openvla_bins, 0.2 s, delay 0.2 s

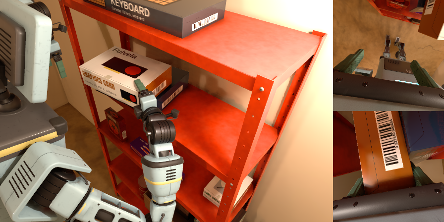R -98 -65 854, -39 -62 68, 1 74 68, 84. L -434 -165 927, 1 75 66, 71 46 -53, 110. Camera 1822, -1 -75 -66

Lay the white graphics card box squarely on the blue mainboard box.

128 128 128 126 130 126 255 128 128 128 128 128 128 255
